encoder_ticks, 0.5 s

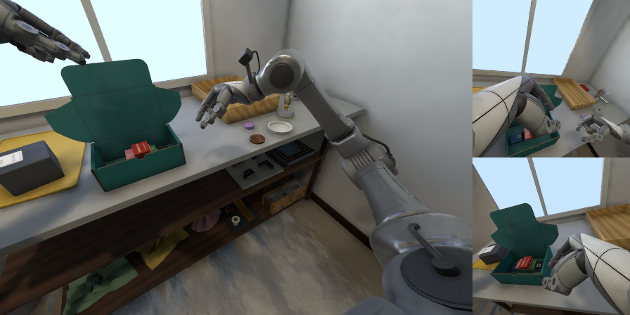R joints 50 52 -10 108 -101 76 -117, 591 -124 159, -4 74 -67, 100 3 -3, 12, tips 15 30 134, 16 70 135, 7 47 80, -11 44 72. L joints 84 69 -38 103 -86 64 -100, 573 79 331, 3 -79 -61, -100 -4 0, 12, tips 15 -30 134, 17 -71 136, 7 -47 80, -10 -43 71. Torso joints 481. Base. Head -22 38. Camera 134 -33 392, 72 -30 -62, -38 -92 0
2615,2643,1929,3275,898,2914,721,12,15,30,134,16,70,135,7,47,80,-11,44,72,3006,2832,1617,3217,1074,2772,914,12,15,-30,134,17,-71,136,7,-47,80,-10,-43,71,481,0,0,2048,1792,2481

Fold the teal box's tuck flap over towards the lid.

2771,2547,1758,3231,783,2988,706,13,16,30,134,16,70,135,7,47,80,-11,44,71,2900,2836,1640,3064,1115,2707,735,12,16,-30,134,16,-71,135,6,-47,80,-11,-43,72,483,0,0,2048,1793,2481
